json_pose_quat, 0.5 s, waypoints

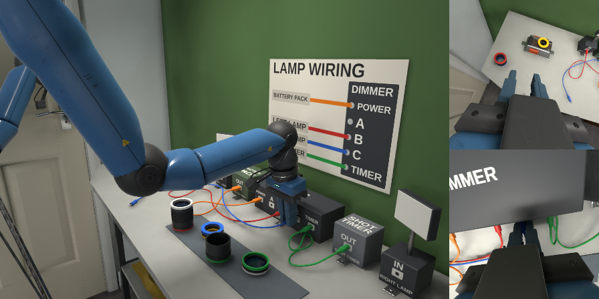R 541 -418 46, 15 -6 -99, -34 -94 0, 11. L 483 317 276, 70 -14 -70, -20 -98 0, 30. Base. Camera -127 -714 448, 77 57 -29, 59 -81 -2
{"right": {"position": [0.541, -0.418, 0.046], "rotation": [0.014, 0.981, -0.174, 0.081], "gripper": 0.011}, "left": {"position": [0.483, 0.317, 0.276], "rotation": [0.040, 0.917, -0.092, 0.387], "gripper": 0.030}, "base": [0.000, 0.000, 0.000]}

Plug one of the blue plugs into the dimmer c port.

{"right": {"position": [0.552, -0.422, 0.045], "gripper": 0.000}, "left": {"rotation": [0.040, 0.917, -0.093, 0.386]}}
